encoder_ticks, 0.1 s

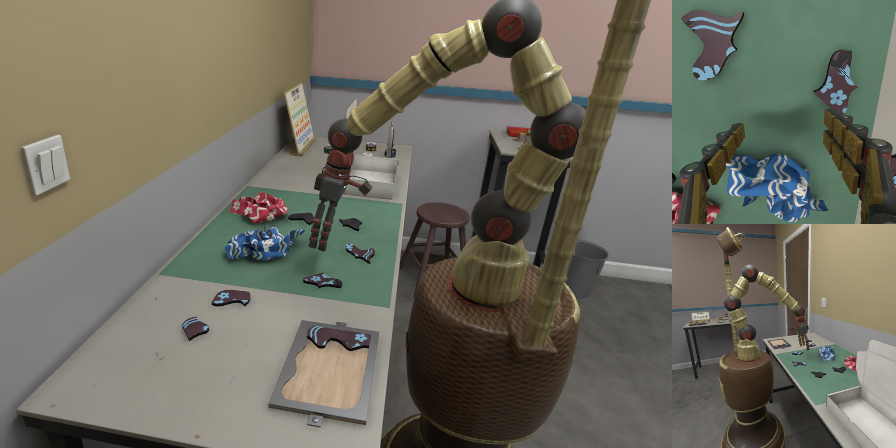R joints 16 -20 45 109 1 36 -8, 444 -115 93, 16 -4 -99, 15 99 -2, 94. Torso joints 121. Base. Camera 346 977 653, 5 -90 -43, -100 -8 5
2229,1822,2562,3287,2055,2463,1958,94,121,0,0,2048

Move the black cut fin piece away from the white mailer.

2267,1824,2565,3277,2044,2427,2147,94,121,0,0,2048
